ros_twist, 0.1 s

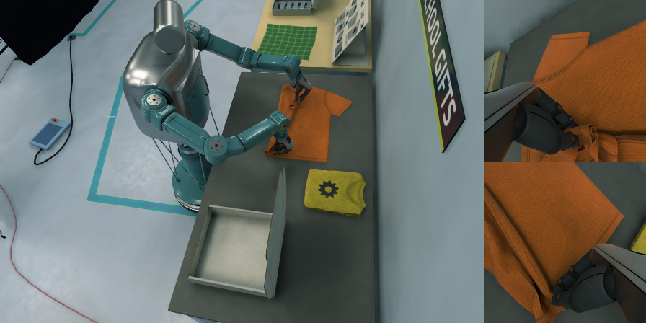R 537 -152 30, -56 0 -83, 83 1 -56, 0, tips 15 40 125, 22 51 126, 6 50 126. L 602 175 37, -29 -15 -94, -84 -44 33, 0, tips 14 -37 125, 23 -50 126, 4 -50 126. Base. Camera 724 -1012 1230, -23 53 -82, 97 21 -13

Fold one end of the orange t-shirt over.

right_twist: {linear: {x: -0.002, y: -0.001, z: -0.008}, angular: {x: -0.02, y: 0.04, z: 0.00}}
right_gripper: {position: 0.000}
right_thumb: {thumb_x: 0.000, thumb_y: 0.000, thumb_z: 0.000}
right_index: {index_x: 0.000, index_y: 0.000, index_z: 0.000}
right_middle: {middle_x: 0.000, middle_y: 0.000, middle_z: 0.000}
left_twist: {linear: {x: 0.001, y: 0.002, z: -0.020}, angular: {x: -0.02, y: 0.03, z: 0.09}}
left_gripper: {position: 0.000}
left_thumb: {thumb_x: 0.000, thumb_y: 0.000, thumb_z: 0.000}
left_index: {index_x: 0.000, index_y: 0.000, index_z: 0.000}
left_middle: {middle_x: 0.000, middle_y: 0.000, middle_z: 0.000}
cmd_vel: {linear: {x: 0.000, y: 0.000}, angular: {z: 0.00}}
